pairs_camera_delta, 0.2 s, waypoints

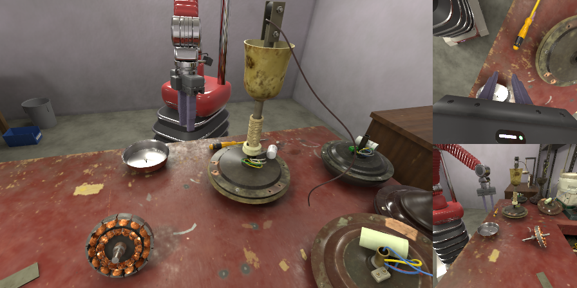R -98 -65 730, -6 87 49, 59 43 -69, 39. Camera 479, 4 -82 -57

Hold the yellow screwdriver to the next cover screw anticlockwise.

position x=+30 y=-12 z=+5 rotation rx=+5.5 ry=+7.6 rz=-4.5
